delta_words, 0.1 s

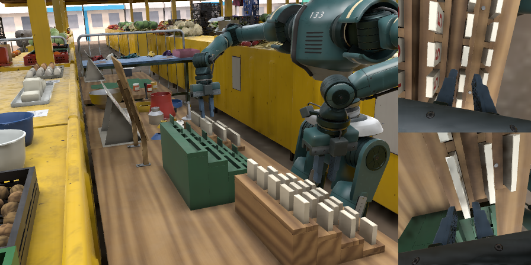R 16 362 1461, 5 98 -16, 95 0 30, 26. L 276 367 830, -3 99 16, 98 0 21, 25. Base. Camera 516, -1 29 96, 100 5 0

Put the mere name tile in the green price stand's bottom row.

R right 0 L right 11 down 21 near 23 ccw 5
